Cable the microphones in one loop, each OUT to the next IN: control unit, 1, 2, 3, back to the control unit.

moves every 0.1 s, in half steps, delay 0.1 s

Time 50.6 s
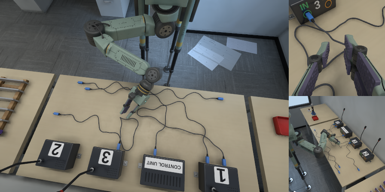C568 R471664293442561446433501574026e437619381

R408510578502538499500e492458566
R413510582503538501500e493474563
R416514585503540501500e498468560
R420512582502540499500e502466555
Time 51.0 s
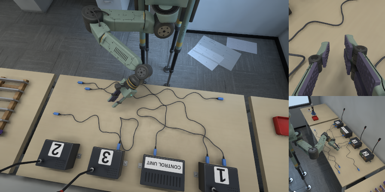C568 R452666309430562464455501589026e435611395

R427512580502538499500
R434512573502538499500
R442512564502538499500e504488524
R449510557500538500500e508470512
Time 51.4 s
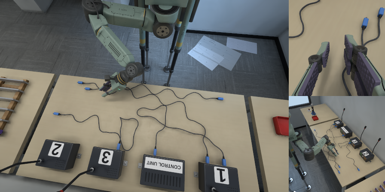C568 R437669325423562484480501598026e435607406

R456508552500538500500e507482503
R464506542502538499500e501498497
R471506535502536499500e502496489
R482502520502524499500e502490489
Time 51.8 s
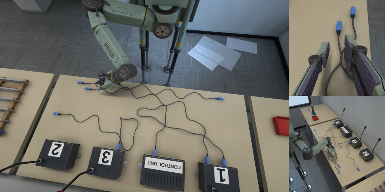C568 R428670335422563506508500600026e436604408

hold
R500500500
hold
hold
hold
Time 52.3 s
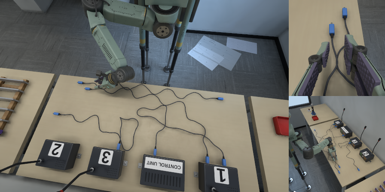C568 R427670337423563511515500599026e436603407

R474504498500498500500
R447508498
R433514498500496500500
R439518496
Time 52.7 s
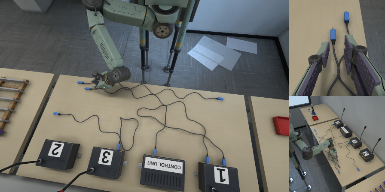C568 R420672337423563511514500599026e436603409

R450524498498496501500
R462528497498496501500
R476528500500496500500
R487526499500496500500
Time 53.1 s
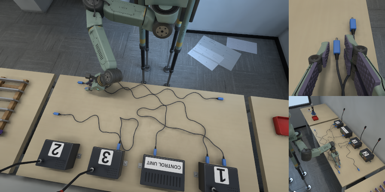C568 R410677336423563509511500599026e436605412

R494518499
R497512502
hold
hold
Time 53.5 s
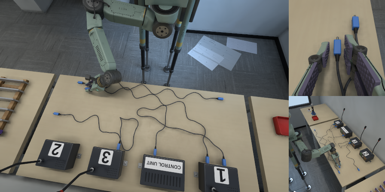C568 R409680336422563508510500600026e435607412

R500502500500500500474
hold
hold
hold
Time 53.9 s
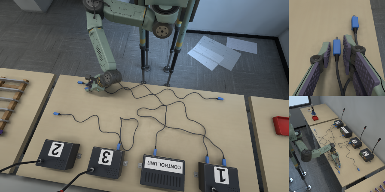C568 R409680337422563508510500600019e435607412

hold
hold
hold
hold
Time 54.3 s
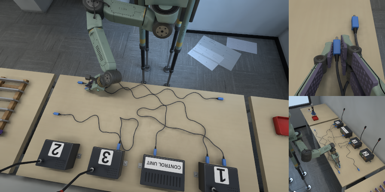C568 R409680337422563508510500600013e435607413

hold
hold
R501478497500496500500
R498454494501488497500
R497438485499476496500
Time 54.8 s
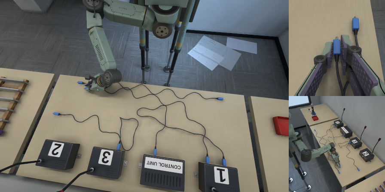C568 R409677336422563506508500600013e435606413

R496440473499466496500e514476551
R495450457499460496500e507500549
R493460444501458494500e503510532
R492472435502458496500e501502516
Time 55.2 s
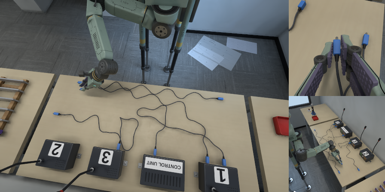C568 R408666330426566488484500599013e438602422

R492482432501458497500
R492492432499458498500
R492498432499460498500
R491502431499460498500
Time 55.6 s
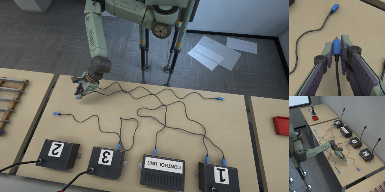C568 R406663316434567468456500590013e438603424

R493506430499458498500
R493510430500458500500
R494514431498458501500e493516483
R494518431498458501500
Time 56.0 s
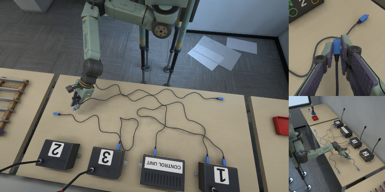C568 R405664301446568450432500573013e436606421

R492522432498458501500
R493526434497458502500
R496530437496458501500
R495530440496460501500
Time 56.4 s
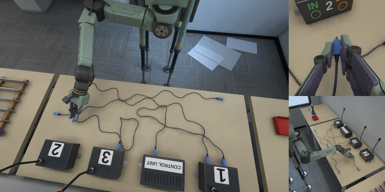C568 R403668287463566435413500550013e435610416

R495528443494460502500
R496524445494458502500
R495516455494462502500
R497510463496476501500
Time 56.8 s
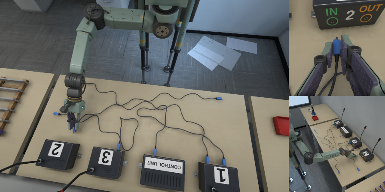C568 R402673276483564425403500523013e433617409

R498508472498490501500
R499504484
hold
hold
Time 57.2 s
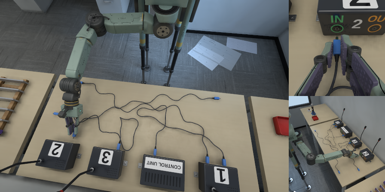C568 R402674271488563423401500515013e433624404

hold
R498500490
R495502479500498500500
R496502476
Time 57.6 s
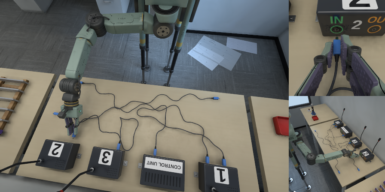C568 R401674269488563423401500515013e433624404

R497502482
R497500485
R498500487
R500500486
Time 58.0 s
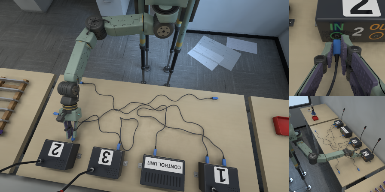C568 R401675266489563423401500514013e433626399

R500500486498500501500
R499500481
R498502477496500501500
R501502473
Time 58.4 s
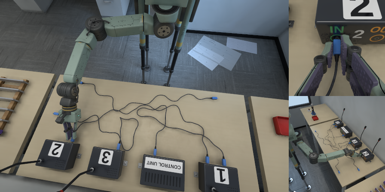C568 R401675265489563424401500514013e433626398

R501502470494500502500
hold
hold
hold
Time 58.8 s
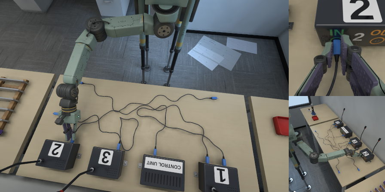C568 R400674263489563423401500515013e433626396

R500504490496500501500
R501502502497500499500
R502502503
hold
hold
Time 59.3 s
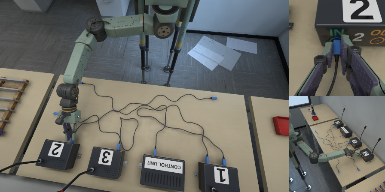C568 R400674263488562423401500515013e433626397

R503502501502500499513
hold
hold
hold
